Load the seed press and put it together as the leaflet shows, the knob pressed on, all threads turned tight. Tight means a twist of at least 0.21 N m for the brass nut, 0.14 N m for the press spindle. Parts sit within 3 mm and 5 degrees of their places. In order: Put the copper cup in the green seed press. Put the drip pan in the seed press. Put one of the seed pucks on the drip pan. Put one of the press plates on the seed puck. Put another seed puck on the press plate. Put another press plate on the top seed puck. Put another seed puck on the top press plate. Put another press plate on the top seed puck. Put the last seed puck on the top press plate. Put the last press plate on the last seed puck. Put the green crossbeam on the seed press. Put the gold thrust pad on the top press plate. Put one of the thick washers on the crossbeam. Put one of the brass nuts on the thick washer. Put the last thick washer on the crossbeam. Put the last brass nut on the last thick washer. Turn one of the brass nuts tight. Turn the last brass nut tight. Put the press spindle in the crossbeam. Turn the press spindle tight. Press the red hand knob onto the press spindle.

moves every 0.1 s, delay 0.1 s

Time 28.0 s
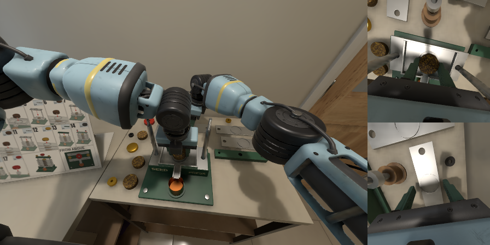C542 R506610362482598502510500600070e549553292 L493597311501599516600501491046e419521298 E505542

R499511500 L500504500
R500505500
R500501500 L500501500
hold
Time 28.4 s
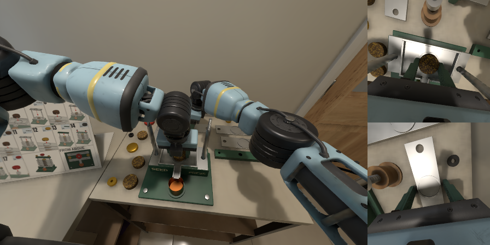C542 R506615362482598502510500600070e549555291 L493599311501599516600501491046e419522298 E505542

hold
R500500500500500500473
hold
hold
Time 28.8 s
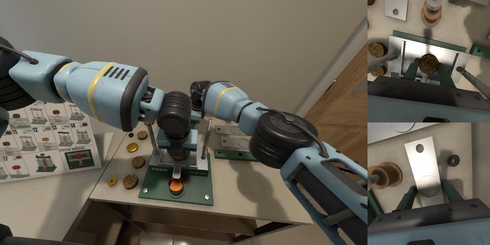C542 R506616362482598502510500600060e548556291 L493599311501599517600501491046e419522298 E505542

hold
R500499500
R500491500
R500481500
R500475501
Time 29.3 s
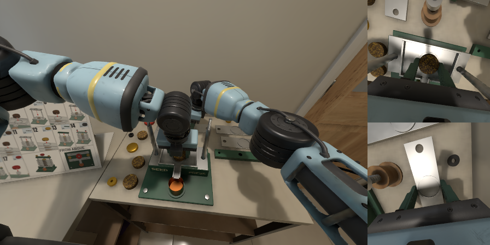C542 R506614362482598502510500600057e549555291 L493599311501599516600501491046e419522298 E505542

R500475501
R500483500
hold
hold
